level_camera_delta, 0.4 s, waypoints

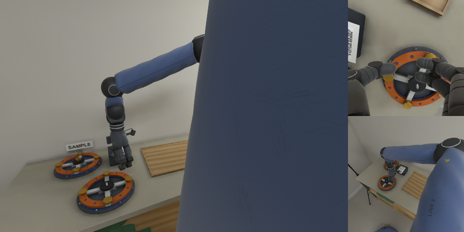R -252 411 650, 0 100 1, 64 1 -77, 37, tips 0 -30 158, 15 29 160, -15 29 160. Base. Camera 491, 0 26 97, 100 1 0

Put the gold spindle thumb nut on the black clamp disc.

R610501607499499499501i500500500m500500500 B500500500
